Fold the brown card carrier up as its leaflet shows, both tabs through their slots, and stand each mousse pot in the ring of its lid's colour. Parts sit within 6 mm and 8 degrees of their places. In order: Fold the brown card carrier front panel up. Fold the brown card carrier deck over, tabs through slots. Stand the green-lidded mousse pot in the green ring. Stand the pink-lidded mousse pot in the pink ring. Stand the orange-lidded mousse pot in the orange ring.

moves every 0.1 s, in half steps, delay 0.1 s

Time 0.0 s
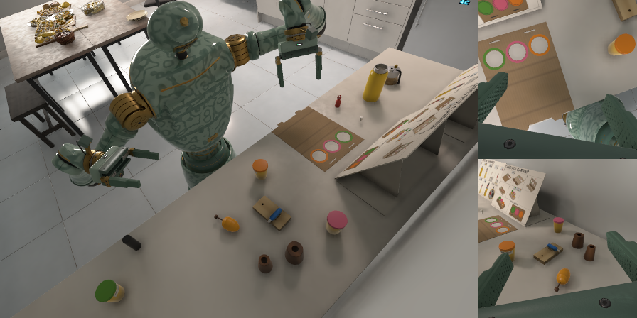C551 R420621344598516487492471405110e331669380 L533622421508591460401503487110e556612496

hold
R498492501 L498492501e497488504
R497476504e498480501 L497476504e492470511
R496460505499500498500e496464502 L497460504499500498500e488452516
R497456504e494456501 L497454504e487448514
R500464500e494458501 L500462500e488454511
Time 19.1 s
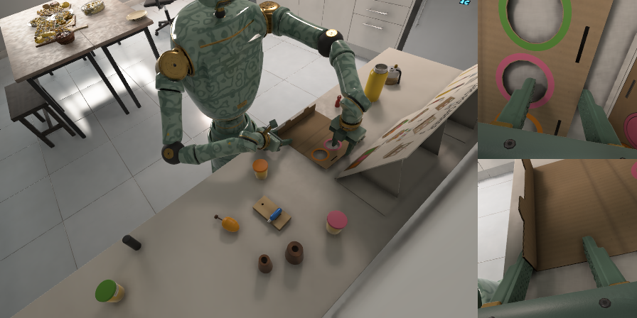C551 R521687421567553552561502421058e412666396 L572684401500600500561500421051e568617471

L482438521
L477438529501500502500
L468442538
L462450548
L457460555
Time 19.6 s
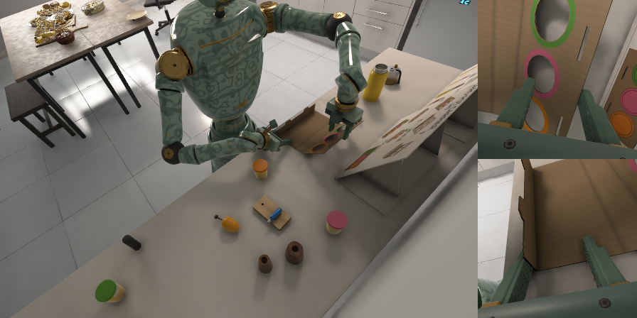C551 R521687421567553553561502421058e412666396 L566668408501600499561498421051e576606480

L455470559504500503485
L458482552
L467490543501500502460
L481496524492500493464
L497500506483500486500
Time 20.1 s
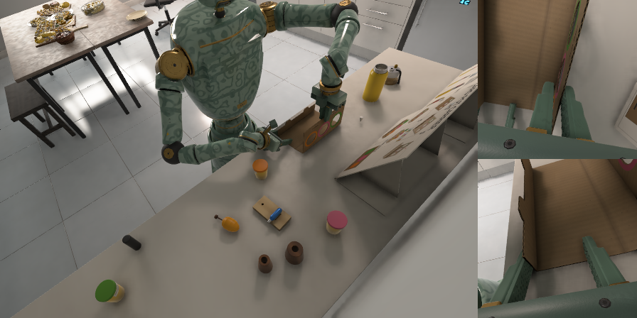C551 R521687421567553552561502421058e412666396 L557663420504600496562494421001e581603489

L498502501488502491500
hold
hold
L478486530489500492507
L454474562477500483500
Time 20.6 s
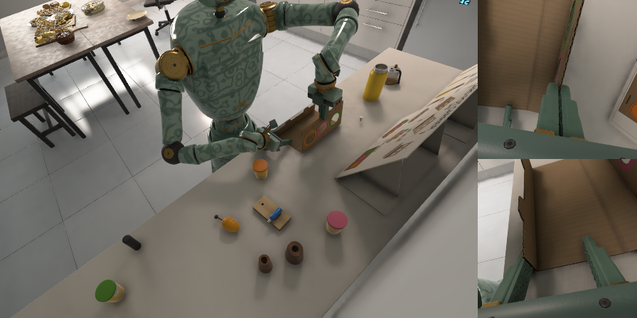C551 R521687421567553553561502421058e412666396 L557663420509599489561486422001e582603490

L445482575477500483500
L448504572487500489507
L453522564494500494500
L457532560499500498507e499508498
L462542555503500501507e499514494
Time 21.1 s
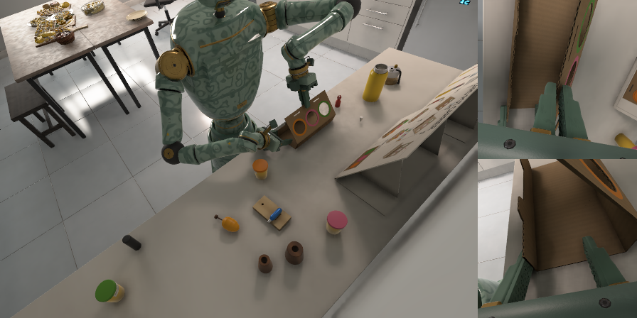C551 R521687421567553552561502421058e412666396 L541663439522593471558464427007e586601498

L468546547505500502507
L487532526505500502507
L503516505505500502507
L510508497
L511508496505500502510
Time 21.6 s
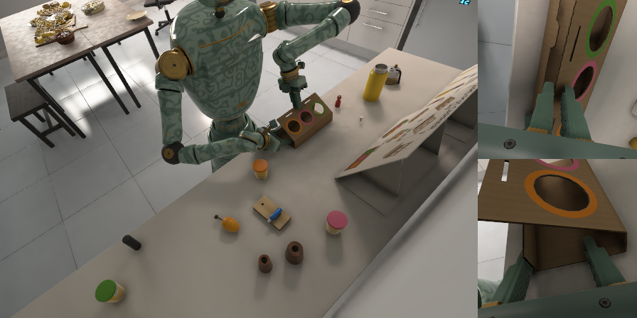C551 R521687421567553552561502421058e412666396 L537668444522593471558464427010e586604497

L510506497504500500507
L504504498
L497514504
L495526507
L495532507
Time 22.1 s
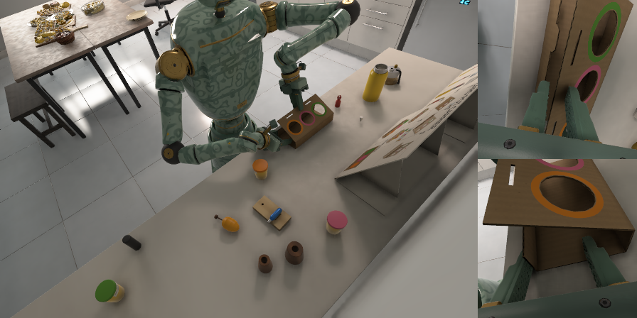C551 R521687421567553552561502421058e412666396 L538671445522594473558465426020e586605497

L494530506
L497520504
hold
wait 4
L503502496
L504504495
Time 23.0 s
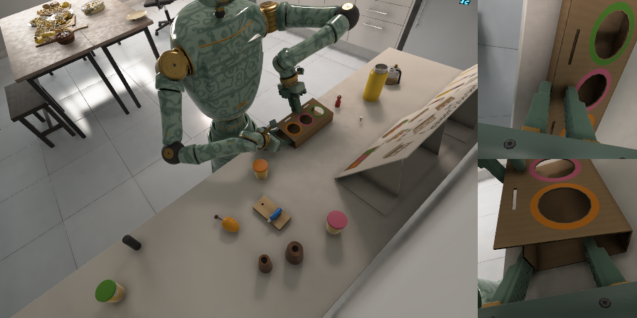C551 R521687421567553552561502421058e412666396 L537676446522594473558465426017e586609496

L504504495
L503506496
L500510500
L500512500
L500510500
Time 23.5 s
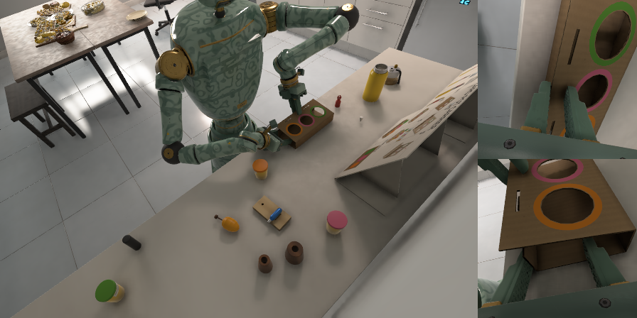C551 R521687421567553552561502421058e412666396 L537677446522594473558465426017e586610496

hold
L500502500501500502500
hold
hold
L500508500
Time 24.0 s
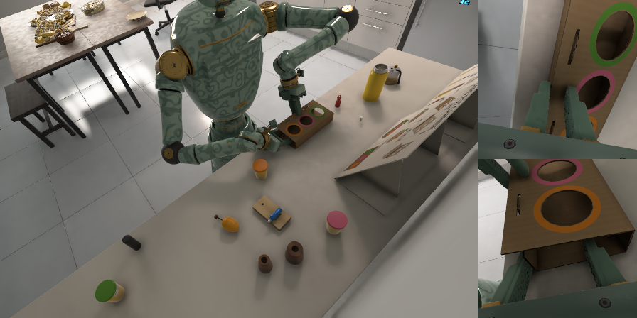C551 R521687421567553552561502421058e412666396 L537678446521594473558466426018e586611496

L500516500
L500524500
L500528500
L500522500
L500520500
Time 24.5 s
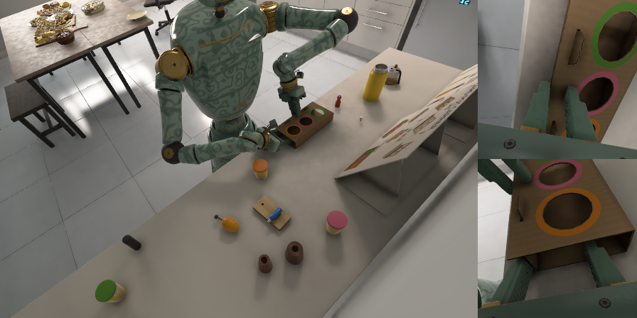C551 R521687421567553552561502420057e413666396 L537680446522593472558464427018e585612496

L501504502e499496498
L499488503e500486500
L497486504
hold
hold
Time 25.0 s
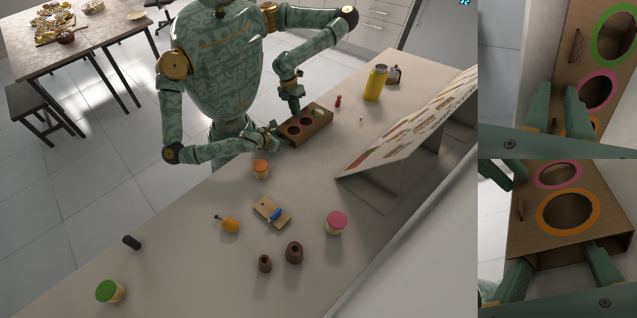C551 R521687421567553552561502421058e412666396 L536679447522594473558466426017e586610496

hold
R498506501501502506510 L500486500500500500512
R493496499 L500470500
R478486489 L500456500
R463474474502500504500 L503448496502502499500
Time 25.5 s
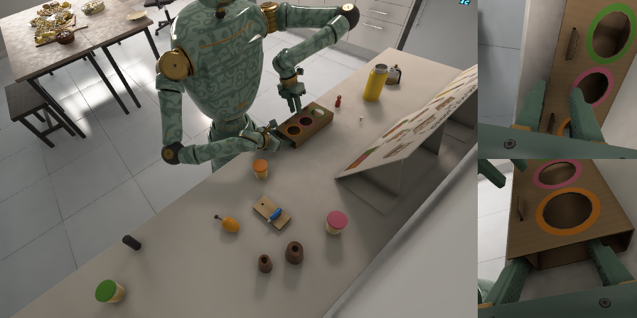C551 R521687421567554552560503420068e412666395 L537676446521594473558466426029e586609496

R460446467 L513458486502514495500
R462420468501502502500 L525474475503526489500
R470420466501514506500e469466480 L530482472506534485500
R474434460503528510500 L532482471506534485500
R473448455505534509500 L529482470504534486500
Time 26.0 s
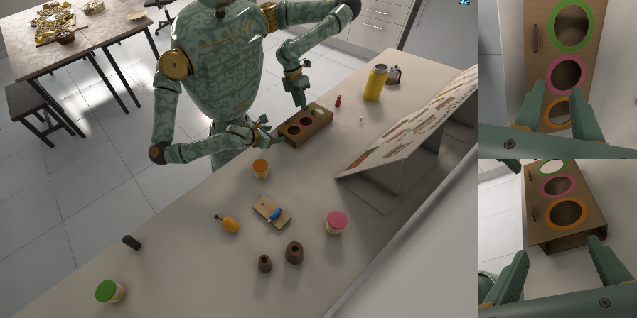C551 R511671413567555549556505417068e403657390 L541666442523593472543465417029e586601498

R472454452505536509500 L529482470504534486500
R466462446503536510500 L529482470506534485500e495470503
R463470440503534510500 L529482470506534485500
R460480440503534510500 L529480470504536486500
R458490436503536510500 L531480469504536486500
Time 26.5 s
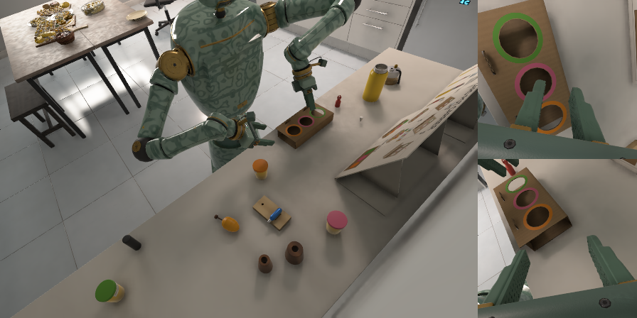C551 R501659398575561525522512403068e390647389 L550661433526591469505466406029e585593500

R458496436503536510500 L529482470504534486500
R458500434503536510500 L529482470505534484500
R456502435503534510500 L529482470505534484500
R456504435503534510500 L529480470504534486500
R456504435504536511500 L529480470504534486500
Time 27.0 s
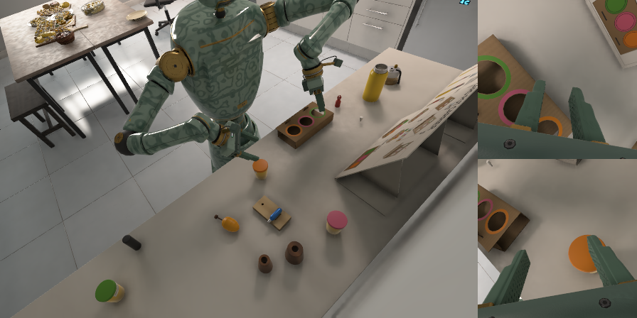C551 R491658382575566504491516402068e380640391 L557656426527590465474472408029e584590501

R455504434502536512500 L529482470504534486500
R453502434501536511500 L529482470506534485500
R453502434503536510500 L529480470506534485500
R453502434503536510500 L527480470504534486500
R451502435501536511500 L527482470504534486500
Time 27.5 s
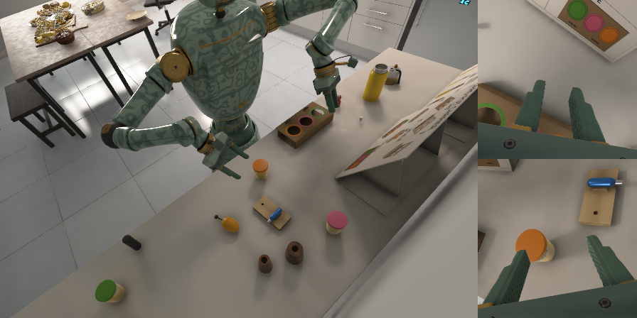C551 R477659362564574481454517413068e372630393 L566651416526588461440483422029e583587501

R452502437501536511500 L529480470504536486500
R451502435504536511500 L529480470504536486500
R451502435503536510500 L529480470506534485500
R451502435501536511500 L529482470506532485500
R450502438501536511500 L528480471503526489500e493492490
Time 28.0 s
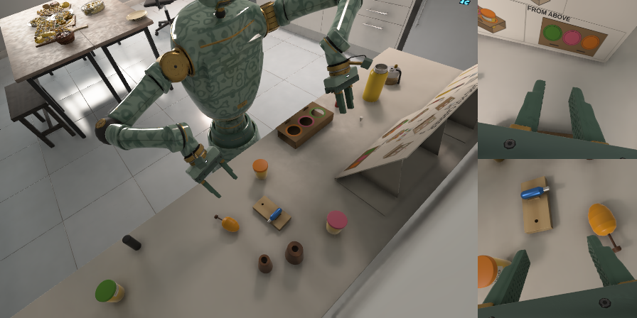C551 R463659345548580464427514433068e371627392 L574646408524587457417496444029e582586499

R450500438502536512500 L527482474501516493500e493492490
R450500438502536512500 L516488484
R450500438501536511500 L505496493499502498500
R450500438501536511500
R450500438501536511500
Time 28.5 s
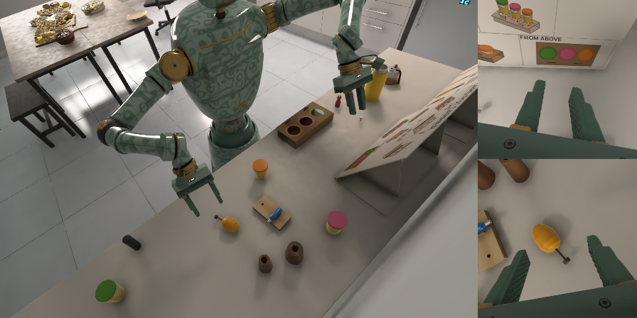C551 R451660330528584454409508459068e374628390 L579643403524586456411500454029e581585497

R450500438501536511500 L499500503
R450500438501534511500
R452498442502524508500
R456498444500512504500e511488492
R472500465499504503500e504486495
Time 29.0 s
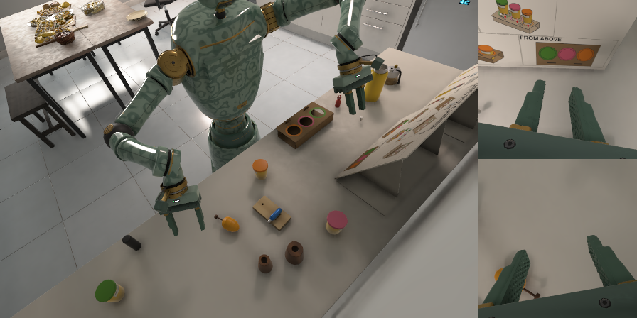C551 R437660312506588452401501489068e381628386 L579643404524586455411500453029e581585497

hold
hold
hold
hold
hold
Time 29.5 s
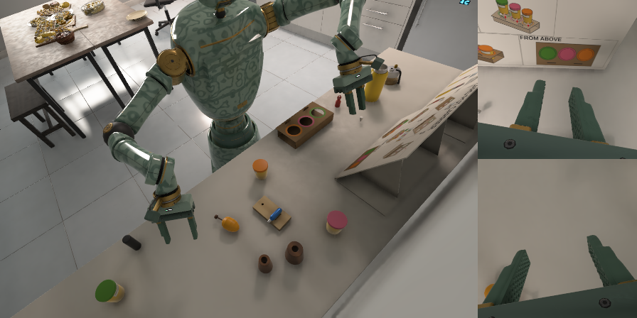C551 R434660309505587452401500490068e381627386 L579643404524586455411500453029e581585497

L499496503
R501498502 L497496504
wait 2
R498498501
hold
B501500499
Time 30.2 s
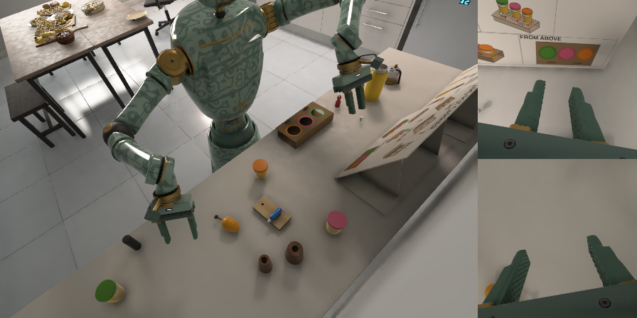C551 R434660309505587452401500490068e381627386 L578643404524586455411500453029e581585498

B503498496
B506495492
B510492487
B514490482
B517488478
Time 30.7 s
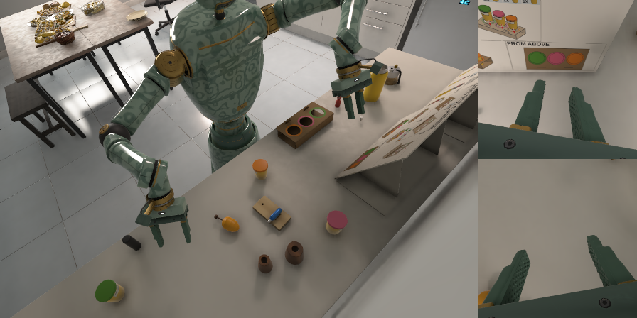C551 R428660306503587451400500493068e378627384 L575643396522586455410500456029e581585492

B519486476
B520484473
B521483471
B522483470
B522484471
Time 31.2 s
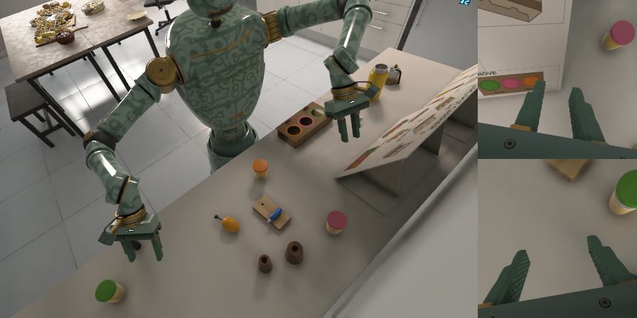C551 R406660295498587451400500504068e364627378 L562643368517586453406500466029e578585461

B522484472
B520485474
B518486476
B516488479
B513490483
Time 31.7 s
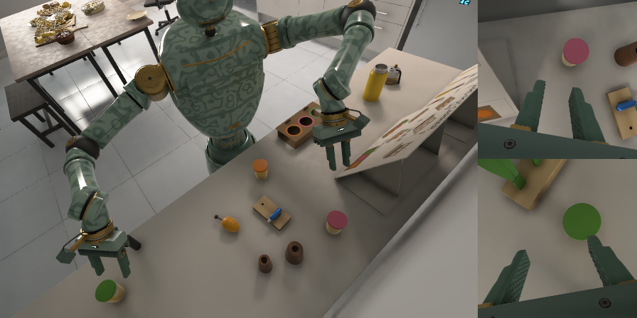C551 R388660287494587452401500512068e354627374 L550643347513586451403500475029e574585440

B509493487
B506496492
hold
hold
L501498502
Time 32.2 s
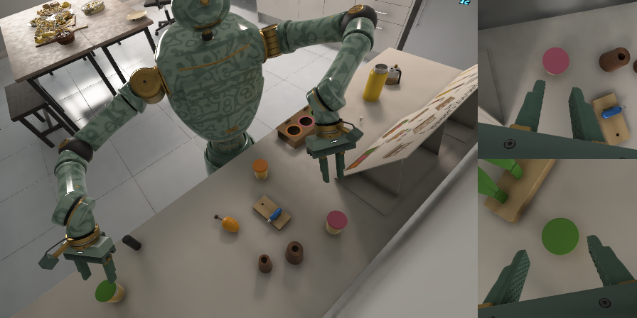C551 R381660285492587452401500516068e349627373 L545643340511586451402500478029e571584429

hold
hold
hold
hold
R495526491500500500512 L503526485500500500540
R490554481 L505554468500500500540
